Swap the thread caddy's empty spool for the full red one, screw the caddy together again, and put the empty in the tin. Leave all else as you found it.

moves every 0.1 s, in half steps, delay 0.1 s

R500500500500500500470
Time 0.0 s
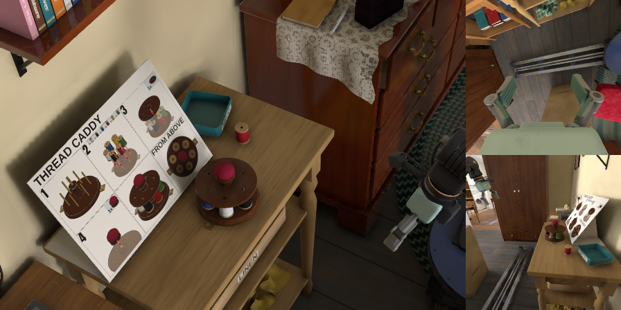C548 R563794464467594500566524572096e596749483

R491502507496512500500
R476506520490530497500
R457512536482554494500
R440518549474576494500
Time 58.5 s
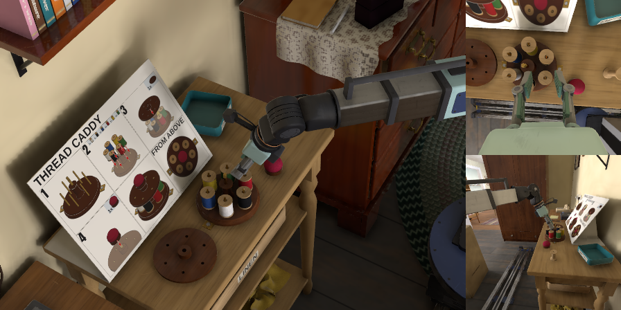C548 R483825537456587521543500590046e531777531

R436504404502492502500
R431534396502490502500
R431546396502490502500
R431548396502490502500
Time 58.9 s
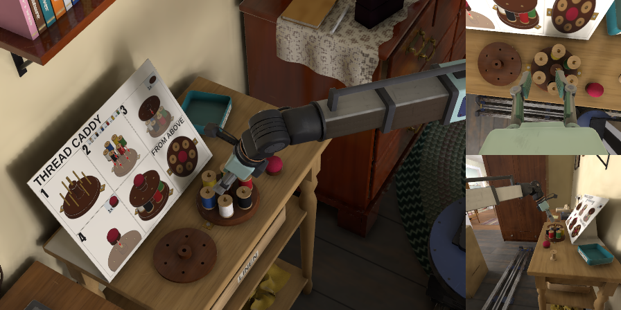C548 R472825520454587520539500592046e520779515

R433548398500488504500
R436544404500490504500
R445540415500490502500
R458530434500494502500
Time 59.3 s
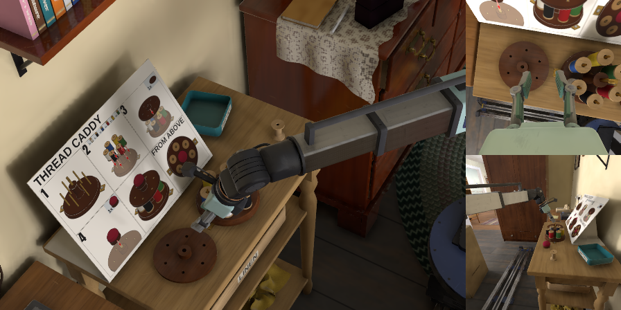C548 R460834502451586517533500594046e509787501

R472520455500494502500
R484510477
hold
hold
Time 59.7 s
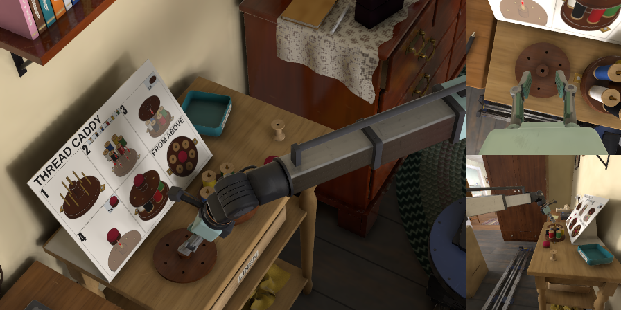C548 R455837495450585516530500595046e506789496

hold
R492512503
R483526507
R475542508
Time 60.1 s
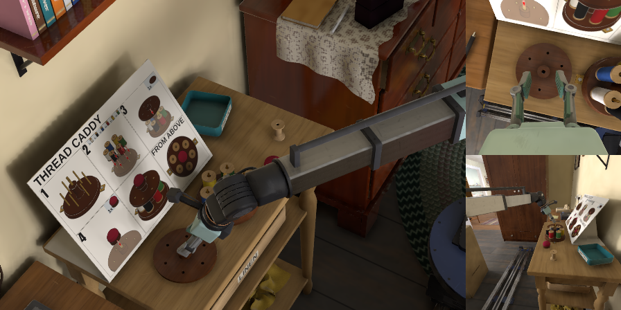C548 R454839495450585516530500595046e505791496

R475548508
R484542505
R494532503
R500520500
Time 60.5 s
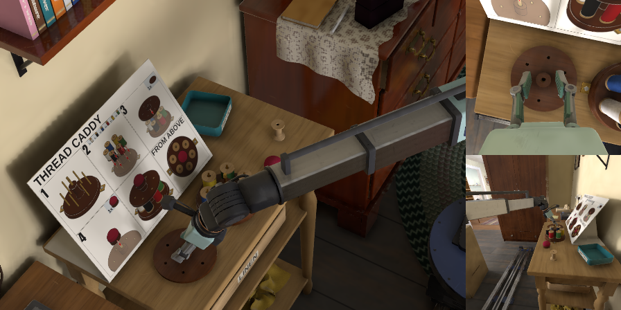C548 R450847496450585516530500595046e502797497

R500512500
hold
hold
R500500500500500500460
R500500500500500500460
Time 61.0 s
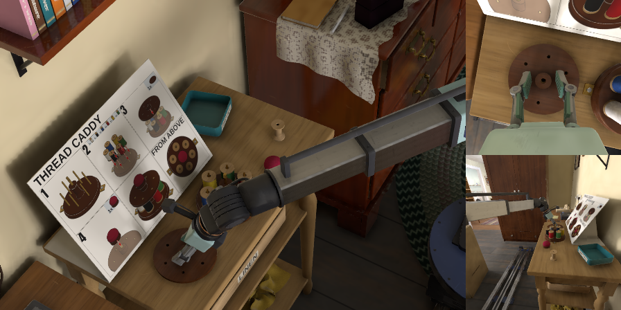C548 R450848496450585516530500595046e502799497

R500500500500500500460
R500500500500500500465
hold
hold
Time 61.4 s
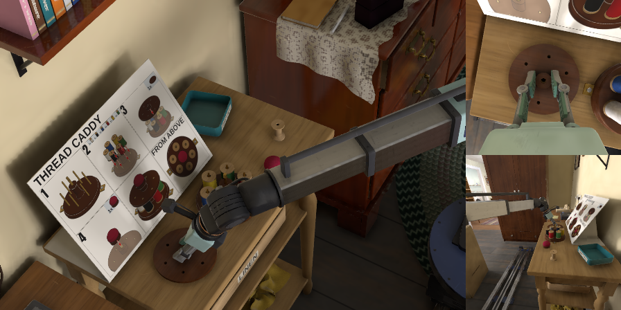C548 R450848496450585516530500595028e502799497

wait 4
R500490500
R500478500
R502456502
R505438508
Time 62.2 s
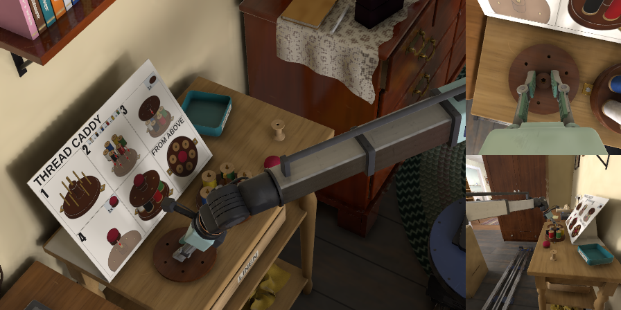C548 R450846496450585516530500595028e502796497

R516420525
R530408547
R544412570
R553420587
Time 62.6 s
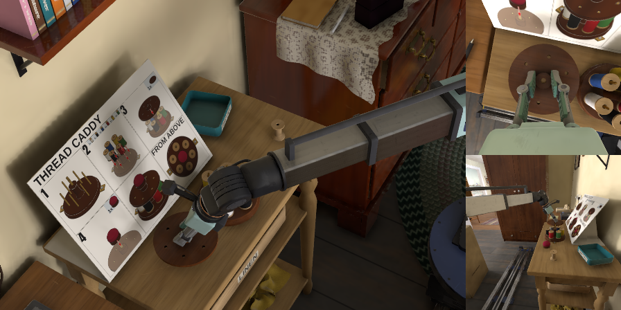C548 R453834500450585516530500595028e504786501

R558430593
R562434598
R562436598
R560444598
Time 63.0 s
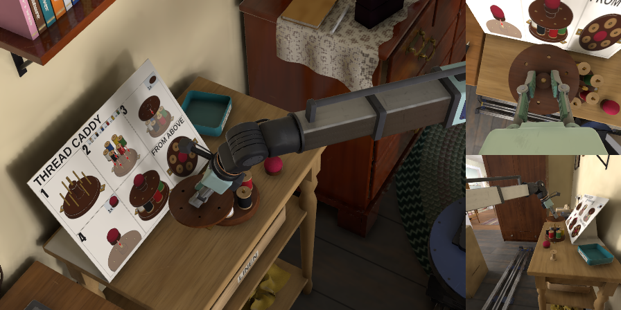C548 R464819518450585515530500596028e518772520

R553478585
R542516570
R526542542
R512542521
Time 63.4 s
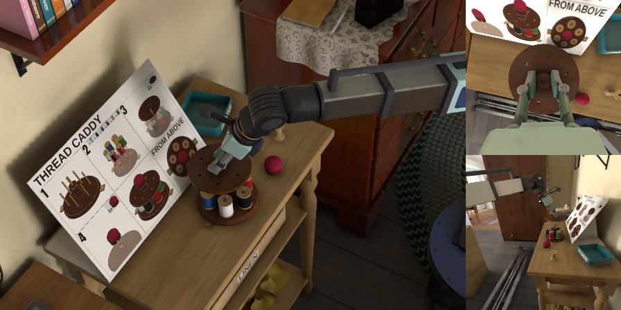C548 R472815532450585515530500596028e525770529

R503528506
hold
hold
hold
